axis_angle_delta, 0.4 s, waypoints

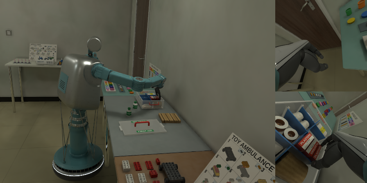R 627 -342 853, 19 -10 -98, 41 91 -2, 43, tips 15 7 124, 15 86 125, 7 44 72. L 544 656 892, 1 0 -100, -98 -21 -1, 12, tips 15 -28 124, 15 -66 126, 6 -43 74. Base. Camera -659 -1732 1482, 57 76 -30, 81 -58 7

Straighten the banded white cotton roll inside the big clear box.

right position: 0.0 0.0 2.8; gripper: 4.3; thumb: 0.0 0.0 0.0; index: 0.0 0.0 0.0; middle: 0.0 0.0 0.1
left gripper: 1.2; thumb: 0.0 0.0 0.0; index: 0.0 0.0 0.0; middle: 0.0 0.0 0.0
